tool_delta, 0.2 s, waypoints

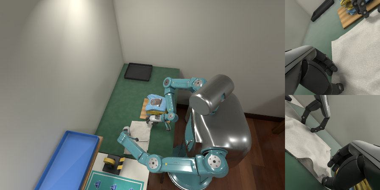R 4 1172 627, -35 93 13, -90 -38 20, 25, tips 15 27 124, 21 67 125, 4 67 125. L -174 1178 525, 0 100 1, 13 1 -99, 30, tips 15 -24 124, 21 -69 126, 4 -69 126. Base. Camera 1195, -4 78 62, 100 5 0

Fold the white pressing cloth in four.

R500500500498500500502t500499500i500501500m500501500 L500500500499500501499t499500501i500499499 B500500500
